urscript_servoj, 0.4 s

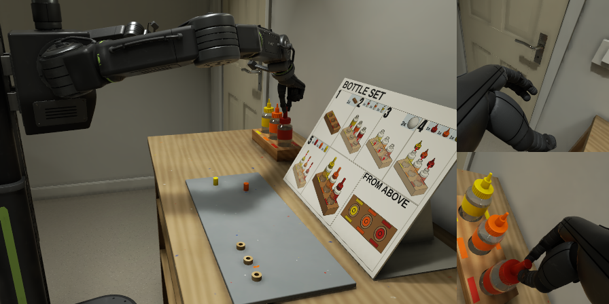R joints 105 36 -110 77 93 -46 19, 661 -159 153, 0 0 -100, 91 41 0, 5, tips 12 26 104, 13 48 106, 5 38 54, -8 36 47, -19 35 43. L joints 132 90 -122 127 -125 50 -67, 521 331 252, 55 -57 -61, -72 -70 0, 57, tips 12 -5 104, 20 -74 105, 5 -74 105, -8 -34 55, -18 -33 50. Torso joints 693. Base. Camera 3 -1088 406, 42 85 -33, 89 -45 0
servoj([1.8374, 0.6237, -1.9263, 1.3414, 1.6281, -0.8038, 0.3336]) # right
rq_move(240) # right
set_thumb([0.012, 0.026, 0.104]) # right
set_index([0.013, 0.048, 0.106]) # right
set_middle([0.005, 0.038, 0.054]) # right
set_ring([-0.008, 0.036, 0.047]) # right
set_little([-0.019, 0.035, 0.043]) # right
servoj([2.3095, 1.5751, -2.1353, 2.2113, -2.1799, 0.8741, -1.1767]) # left
rq_move(75) # left
set_thumb([0.012, -0.005, 0.104]) # left
set_index([0.020, -0.074, 0.105]) # left
set_middle([0.005, -0.074, 0.105]) # left
set_ring([-0.008, -0.034, 0.055]) # left
set_little([-0.018, -0.033, 0.050]) # left
set_torso([0.693])
set_base([0.000, 0.000, 0.0000])

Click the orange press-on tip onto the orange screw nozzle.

servoj([1.8755, 0.6282, -1.9239, 1.3405, 1.6687, -0.8348, 0.3031]) # right
rq_move(205) # right
set_thumb([0.013, 0.019, 0.104]) # right
set_index([0.012, 0.058, 0.105]) # right
set_middle([0.005, 0.038, 0.057]) # right
set_ring([-0.008, 0.035, 0.049]) # right
set_little([-0.018, 0.034, 0.046]) # right
servoj([2.3079, 1.5768, -2.1369, 2.2125, -2.1838, 0.8720, -1.1752]) # left
set_torso([0.694])
